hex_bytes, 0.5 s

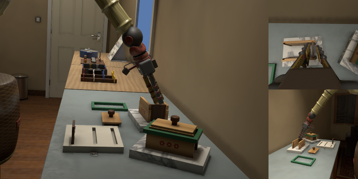R 129 307 1291, 47 88 10, 21 0 -98, 23. Camera 439, 2 21 98, 100 -8 0

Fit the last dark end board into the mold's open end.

5B7A1A4BB5F17F0BC1C22
